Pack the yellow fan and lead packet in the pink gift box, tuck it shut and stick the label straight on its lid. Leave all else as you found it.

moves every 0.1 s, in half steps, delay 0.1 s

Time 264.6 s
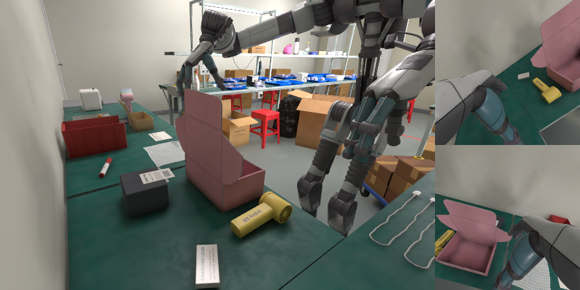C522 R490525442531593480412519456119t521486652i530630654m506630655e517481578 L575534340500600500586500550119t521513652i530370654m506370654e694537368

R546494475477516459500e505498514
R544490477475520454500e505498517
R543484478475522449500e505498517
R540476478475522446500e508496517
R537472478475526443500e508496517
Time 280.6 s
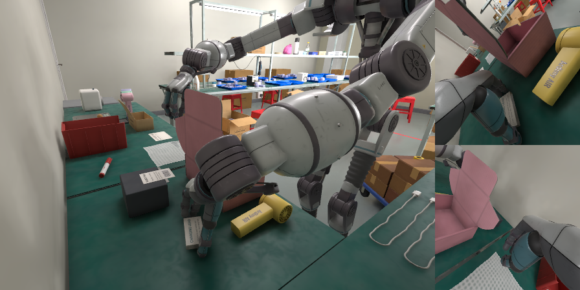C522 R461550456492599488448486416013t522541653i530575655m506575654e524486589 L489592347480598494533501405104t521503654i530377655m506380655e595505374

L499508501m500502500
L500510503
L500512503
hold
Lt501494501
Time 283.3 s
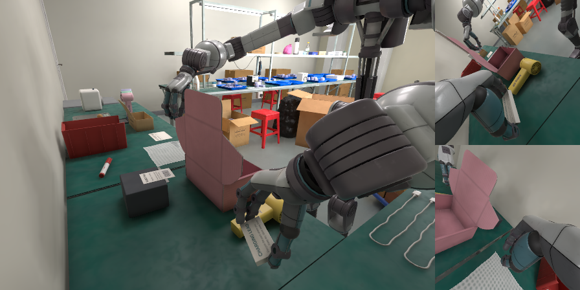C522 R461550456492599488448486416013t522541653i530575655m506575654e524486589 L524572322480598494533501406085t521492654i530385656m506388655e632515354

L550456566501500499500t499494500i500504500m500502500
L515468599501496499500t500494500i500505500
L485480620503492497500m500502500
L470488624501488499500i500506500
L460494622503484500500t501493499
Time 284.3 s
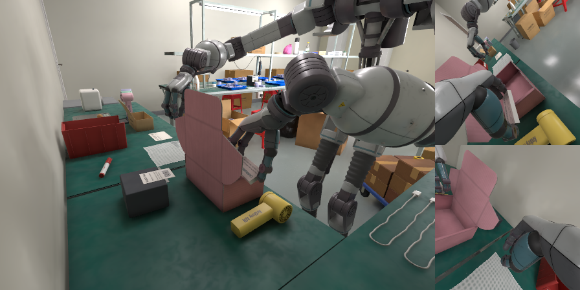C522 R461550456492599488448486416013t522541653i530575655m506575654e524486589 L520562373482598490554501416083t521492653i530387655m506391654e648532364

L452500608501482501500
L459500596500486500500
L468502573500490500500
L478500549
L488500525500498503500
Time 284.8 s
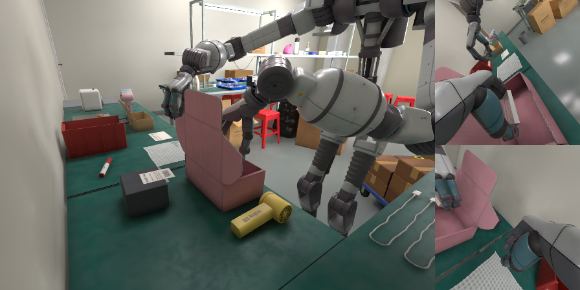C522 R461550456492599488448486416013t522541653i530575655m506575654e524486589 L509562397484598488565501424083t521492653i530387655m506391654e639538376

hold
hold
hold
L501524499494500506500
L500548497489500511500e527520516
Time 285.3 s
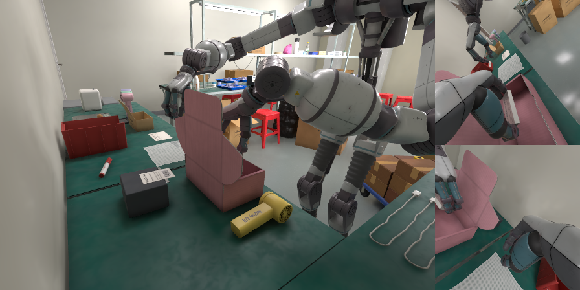C522 R461550456492599488448486416013t522541653i530575655m506575654e524486589 L508564399482597486565501424083t521492653i530387655m506391654e639539377

L500568497484500515500
L497570494484500518500
L497572494483500520500
L499572496481502518500
L500564497486502514500
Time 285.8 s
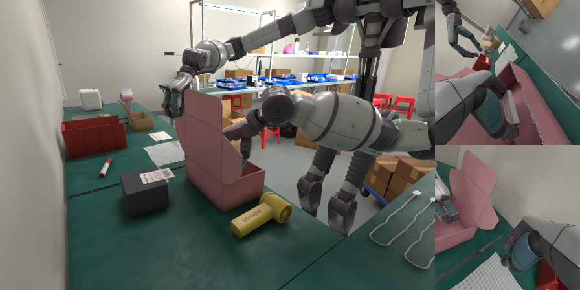C522 R461550456492599488448486416013t522541653i530575655m506575654e524486589 L507581398468591473564500423083t521492653i530387655m506391654e648545382

L499552499490500510500
L500538497
L500528500
L500516500
hold
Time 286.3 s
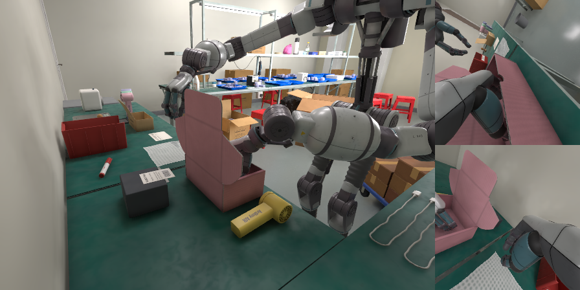C522 R461550456492599488448486416013t522541653i530575655m506575654e524486589 L507590397464588469564499423083t521492653i530387655m506391654e651547385

hold
Lt500493500i500505501m500503500
Lt500498500i500502500m500501500
Lt500501500i500499500m500499500
hold
Lt500501500i500499500m500498500
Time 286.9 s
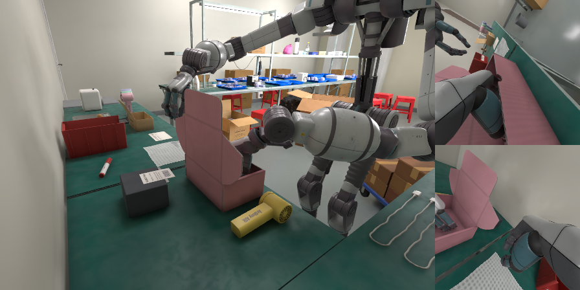C522 R461550456492599488448486416013t522541653i530575655m506575654e524486589 L507591397464588469564499423086t520494653i530385655m506390654e651547385

Li500499500
Lt500503500i500497500m500496500
Lt500509500i500493500m500493500
Lt501510500i500490500m500492500
Li500495500m500494500
Li500501500
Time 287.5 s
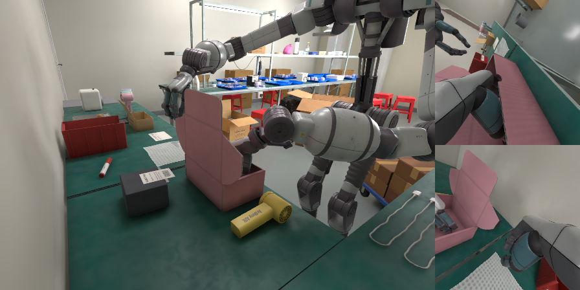C522 R461550456492599488448486416013t522541653i530575655m506575654e524486589 L507591397464588469564499423104t521503653i530375655m506382654e651547385

hold
L500496500i500502499
L500478500i500502500
L500456500
L500430500e492492489
L501412499e486488486
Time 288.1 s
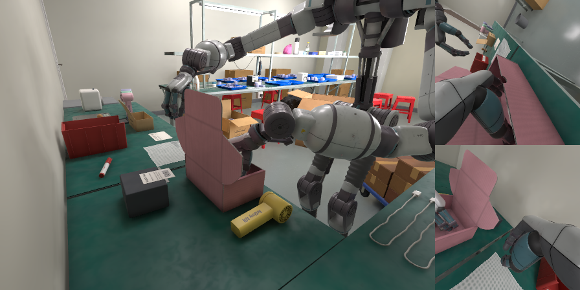C522 R461550456492599488448486416013t522541653i530575655m506575654e524486589 L507585397464588469564499423105t521505653i530380655m506380654e651546383

L499404499e482486481
L499412499e480484480
L501450501
L500480500
hold
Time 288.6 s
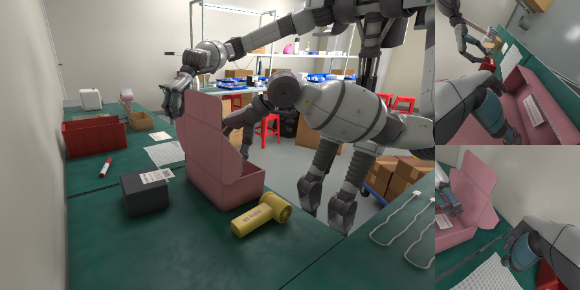C522 R461550456492599488448486416013t522541653i530575655m506575654e524486589 L507566397464588469564499423104t521505653i530380655m506380654e648543380

hold
L515494466503502500500t500497500i500501500m500502500
L532488430506504497500t500493500i500505500m500506500
L550486399510506496500t500491500i500508500m500509500
L558490391514508495500t500490500i500509500m500510500e552468441
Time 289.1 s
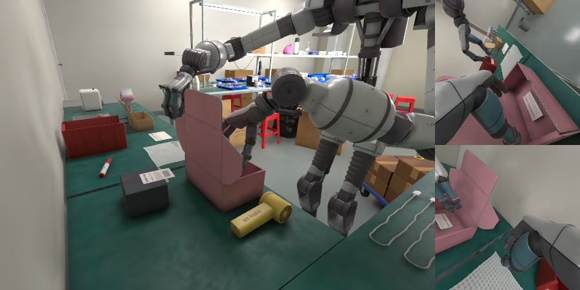C522 R461550457492599488448486416013t522541653i530575655m506575654e524486589 L510564391464589471563500423099t522501653i530382655m506382654e650541375

L565498386516510493500t500494500i500510500m500505500e553468446
L562506389516510493500t500495500i500504500m500505500e547470454
L553526393514508495500t500495500i500504500m500505500
L541546404514508495500t500497500i500501500m500501500
L522558431510506496500t500494500i500504500m500501500
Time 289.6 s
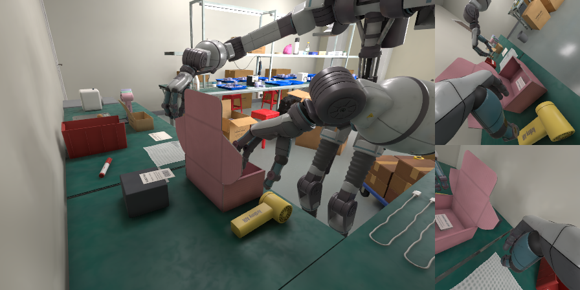C522 R461550456492599488448486416013t522541653i530575655m506575654e524486589 L525565363467593485557507418077t522490653i530393655m506393654e663534362

L503554458506504497500t500499500i500502500m500502500
L495534483t500497500m500502500
L496512496t500502500
L499500501499498499500
L501500501
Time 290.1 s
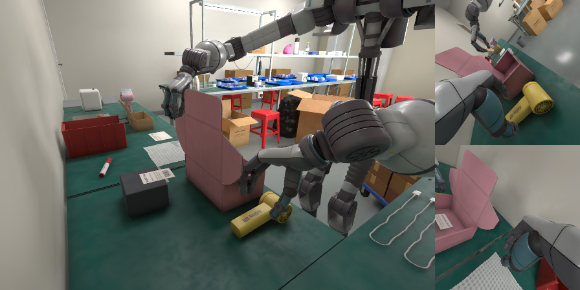C522 R461550456492599488448486416013t522541653i530575655m506575654e524486589 L527576353468594492555511417071t522487653i530396655m506395654e662533362

hold
L500504500t500498500i500501500m500502500
L494518500t500495500i500504500m500505500
L489532497500502500500t500495500
L485546496t500495500i500505500m500505500
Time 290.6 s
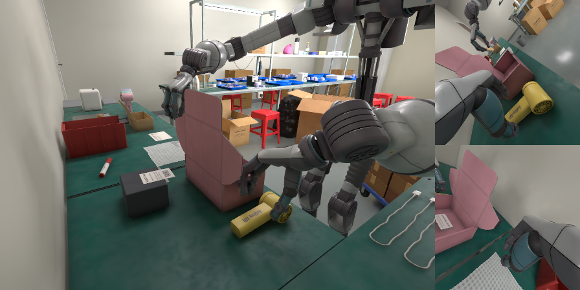C522 R461550456492599488448486416013t522541653i530575655m506575654e524486589 L527578353469595491555510417066t522485653i530399655m506399654e661533362

L482550495t500496500i500505500m500505500
L484550498t500496500i500505500m500505500
L486538497t500496500i500505500m500505500
L492522497t499496500i500506500m500505500
Lt499496500i500506500m500504500
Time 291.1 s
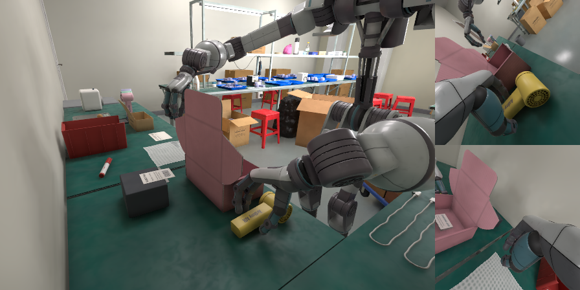C522 R461550456492599488448486416013t522541653i530575655m506575654e524486589 L523589352469595492554510417054t522480653i530405655m506406654e656535365

L500500500t500496500i500506500m500504500
Lt500496500i500506500m500504500
Lt500496500i500506500m500504500
Lt500496500i500501499m500504500
Lt500496500m500504500
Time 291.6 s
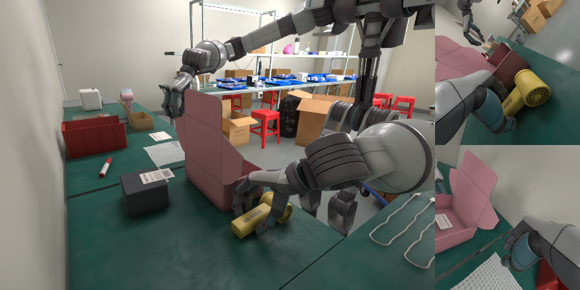C522 R461550456492599488448486416013t522541653i530575655m506575654e524486589 L523590352469595491554510417040t521474653i529414655m506412654e656535366

Lt500496500i500499500m500504500
Lt500501500i500499500m500501500
Lt500493498i500504499m500502499
Lt501483496i500510498m500505498
L504496501500498500500t502477494i500514497m500507498
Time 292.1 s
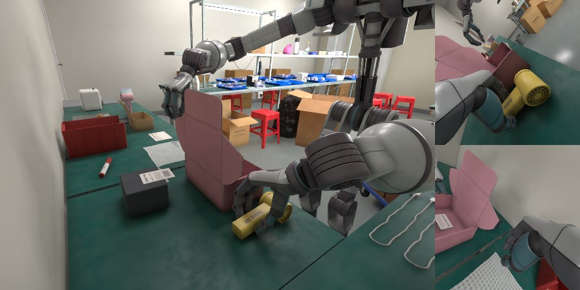C522 R461550456492599488448486416013t522541653i530575655m506575654e524486589 L523590352469595491554510417036t522471653i529414654m506415654e656535366

L523472506500486500500m500507498
L545446512499472499500t502478495i500513497m500508498
L562426521499456499500
L566416534499444499500e600514514
L557418548499436499500i500514496e579528535
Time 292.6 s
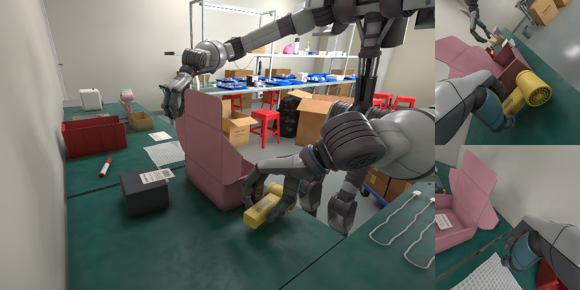C522 R461550456492599488448486416013t522541653i530575655m506575654e524486589 L530580354472595485569509428033t521469653i530416654m506416654e669536365

L537422559497434497500e542542557
L509436569499432496500e493556582
L483444575497430497500e448564601
L459462579497430497500e411566617
L444478580497430497500
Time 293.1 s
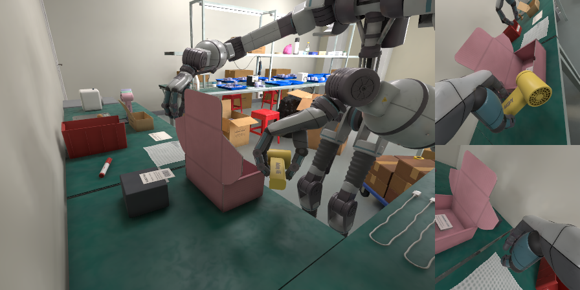C522 R461550456492599488448486416013t522541653i530575655m506575654e524486589 L538562368487594470597507478033t521469653i530416654m506416654e676547381

L425488581499430496500e364538624
L415494582499432496500e360508583
L411500581496438496500e365482531
L414504572496448496500e374466502
L430504557497462497500e398472510
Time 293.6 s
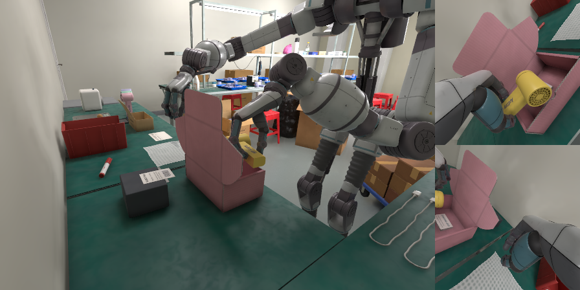C522 R461550457492599488448486416013t522541653i530575655m506575654e524486589 L522559388508594467593505537033t521469653i530416654m506416654e645554404

L450502540499476499500e430482526
L476502524500490500500e466494522
hold
L500498500
hold
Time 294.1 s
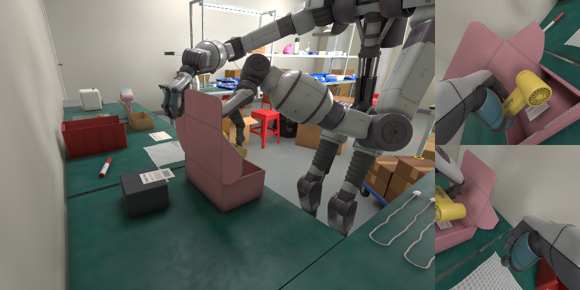C522 R461550457492599488448486416013t522541653i530575655m506575654e524486589 L511559397516593467583505555033t522469653i530416654m506416654e629549408

L499500499501500501500
hold
L497512500
L494532500
L492554497
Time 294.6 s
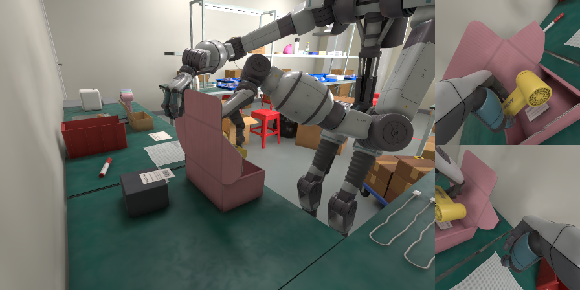C522 R461550456492599488448486416013t522541653i530575655m506575654e524486589 L510560397516593468583505555033t522469653i530416654m506416654e629550408

L487566496e510498479
L489572494e510492465
L493570496e512496478
L496562499e513504499
L497552500e511508506
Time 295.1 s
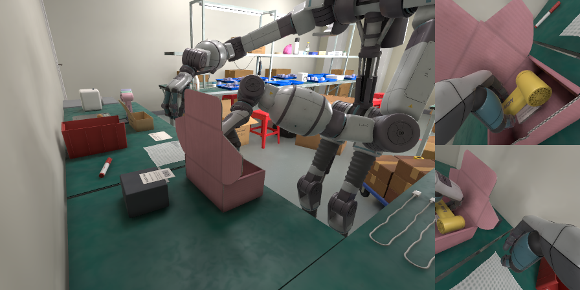C522 R461550456492599488448486416013t522541653i530575655m506575654e524486589 L508577396516593468583505555033t522469653i530416654m506416654e632549404

L500538500e508506503
L500530500
L500518500
hold
hold
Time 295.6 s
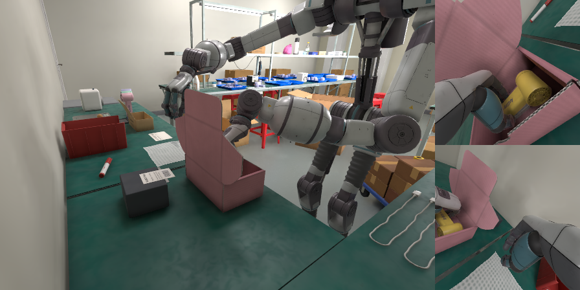C522 R461550456492599488448486416013t522541653i530575655m506575654e524486589 L508587396515593468583505555033t522469653i530416654m506416654e633551405

hold
hold
L500504500t501489498i500507499m500504499
Lt500499500i500501500m500501500
Lt500501500i500499500m500499500
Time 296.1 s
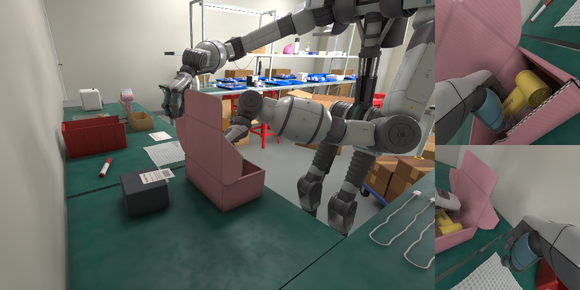C522 R461550456492599488448486416013t522541653i530575655m506575654e524486589 L508587396515593468584505555033t522470653i530416654m505417654e634551405

hold
Li500499500m500499500
Lt500501500i500499500m500498500
Lt500505500i500495500m500494500
Li500494500m500494500
Lt500503500i500496500
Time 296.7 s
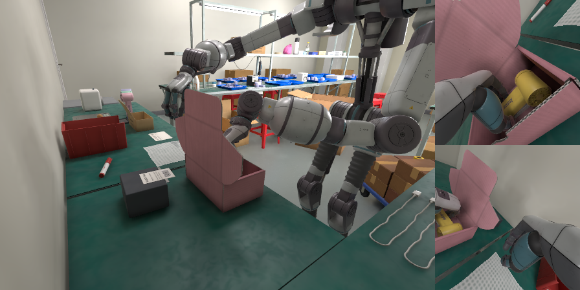C522 R461550456492599488448486416013t522541653i530575655m506575654e524486589 L508587396515593468584505555040t521473653i530413654m505413654e634551405

hold
L500490500
L500476500
L500454500t500499500
L503436500
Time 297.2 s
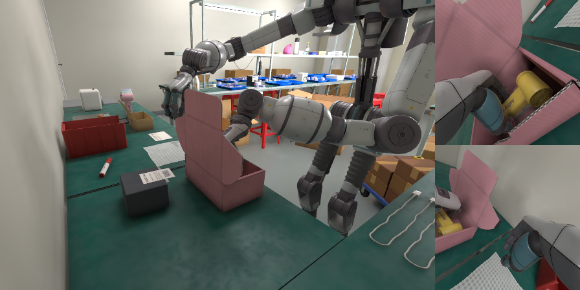C522 R461550456492599488448486416013t522541653i530575655m506575654e524486589 L508585396515593468584505555047t521476653i530409654m505409654e633551405

L504422501
L504416501
L504412504501500501500e480486486
L506408506504500507500
L508398506510502516500
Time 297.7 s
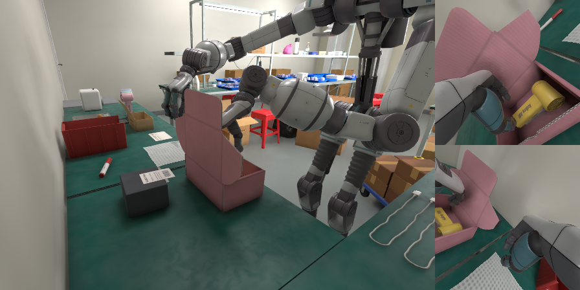C522 R461550456492599488448486416013t522541653i530575655m506575654e524486589 L509566396514594468584506555046t521475653i530409654m505409654e630548403

L508384506512504524500e500490472
L506372506515504530500e497466422
L499370501515504530500e491458416
L487376496515504527500e478464449
L472382491515504521500e461472482
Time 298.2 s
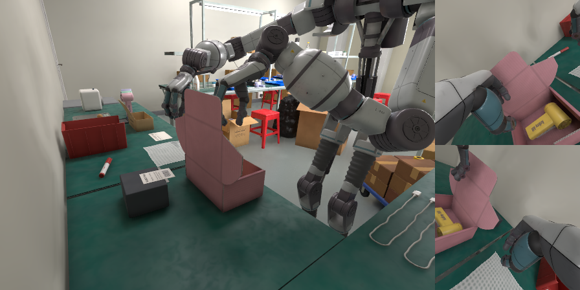C522 R461550456492599488448486416013t522541653i530575655m506575654e524486589 L509535398493597478583518553046t521475653i530409654m505409654e629543391

L452392485511502517500e442454469
L431406475e430432454
L426440466e435436465
L433476468501500501500e452460488
L454502478
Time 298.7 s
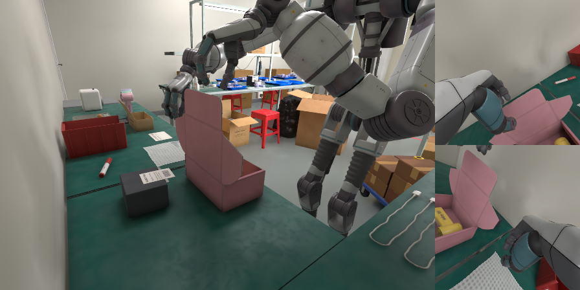C522 R461550456492599488448486416013t522541653i530575655m506575654e525486589 L495510394481597486581524554046t521475653i530409654m505408654e615530383

L479506490
hold
L501500501
hold
hold
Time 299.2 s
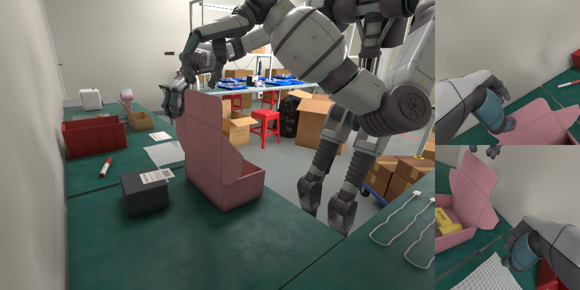C522 R461550456492599488448486416013t522541653i530575655m506575654e524486589 L489510391480597486581524554046t521475653i530409654m505408654e612528383

hold
L499502499
L500502500
hold
hold
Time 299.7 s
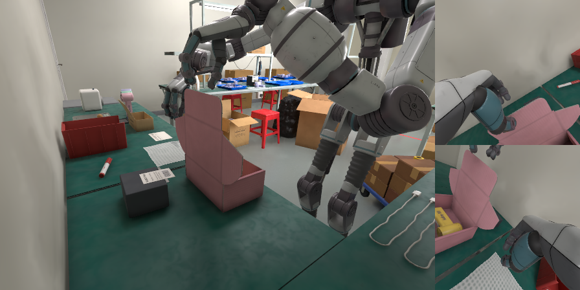C522 R461550456492599488448486416013t522541653i530575655m506575654e524486589 L489510391480597486581524554046t521475653i530409654m505408654e612528383

hold
L500514500t500496500i500503500m500503500
L500528500t500495500i500504500m500505500
L500540500t500495500i500504500
L499540499t500496500i500504500m500505500
L499540501t500496500i500504500m500505500
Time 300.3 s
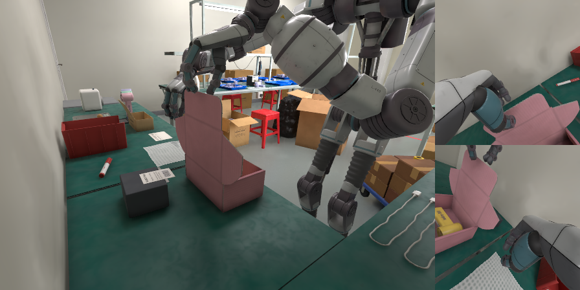C522 R461550456492599488448486416013t522541653i530575655m506575654e524486589 L489516391480597486581524554036t522470653i530413654m505413654e614530384

L499536501t500496500i500504500m500505500
L499520501t500496500i500504500m500505500
Lt500496500i500504500m500505500
Lt500496500i500504500m500505500
Lt500496500i500504500m500505500
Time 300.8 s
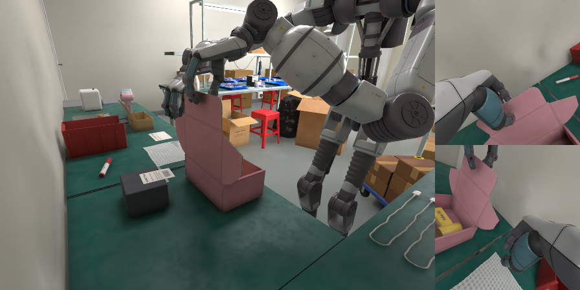C522 R461550456492599488448486416013t522541653i530575655m506575654e524486589 L489522391480597486581524554023t522464653i530419654m505421654e617533385

Lt500495500i500504500m500505500
Lt499495500i500504500m500505500
Lt499495500i500504500m500505500
Lt500495500i500504500m500505500
Lt500495500i500504500m500505500
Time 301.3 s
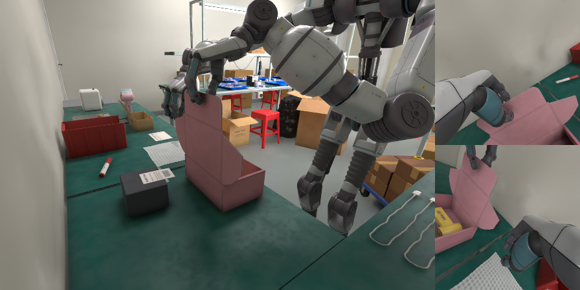C522 R461550456492599488448486416013t522541653i530575655m506575654e524486589 L489522391480597486581524554008t521456653i530426654m505430654e617533385

Lt500495500i500505500m500505500
Lt500495500i500505500m500504500
L503502500499500501500t500500499i500505500m501500500
L510504504494500508500i500505500
L517508509488500517500t501489497i500505498m501505498
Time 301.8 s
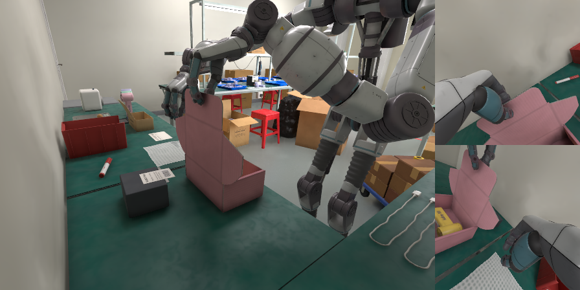C522 R461550456492599488448486416013t522541653i530575655m506575654e524486589 L489522392478596485580527553001t522454653i530433655m506432655e618534385

L522508514484500527500t502479493i499510495m500509496e559530495
L525510517480500531500t503472490i499514493m500511495
L528512517478500532500t503475490i499515493
L528516517478500532500
L527522516480498534500
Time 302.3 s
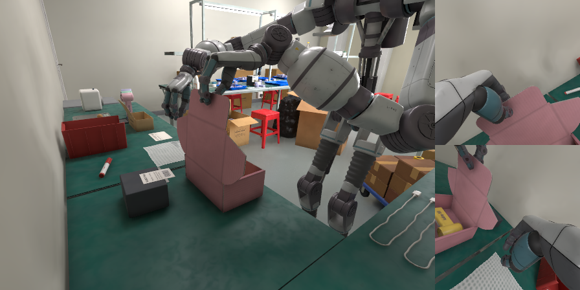C522 R461550456492599488448486416013t522541653i530575655m506575654e524486589 L494523395457586471572552547000t522450653i529432654m505433655e631540384

L527528516478498535500i500516493e576534515
L524534513478498532500
L518540510478500532500
L511546506481500529500
L508552503483500528500
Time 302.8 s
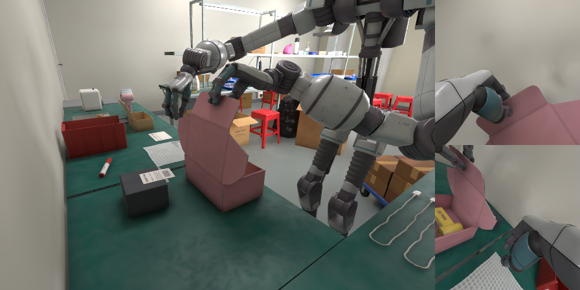C522 R461550457492599488448486416013t522541653i530575655m506575654e525486589 L500527399435563457553578534000t522449652i531431654m505431656e649548388

L503548500483498525500e539516518
L500544497484498524500
L497540494487500521500t502475490i498515494m501511495
L493540493490500515500
L490538490491500514500
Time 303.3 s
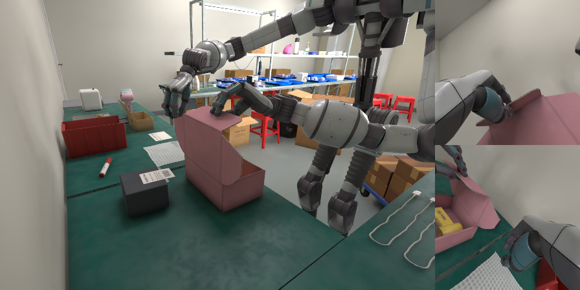C522 R461550457492599488448486416013t522541653i530575655m506575654e524486589 L500536399424540449534592522000t522451653i529433654m505432655e658552393

L490538490491500514500
L492538491493500513500
L493532493496500507500
L497518494503500497500
L499506496509500489500
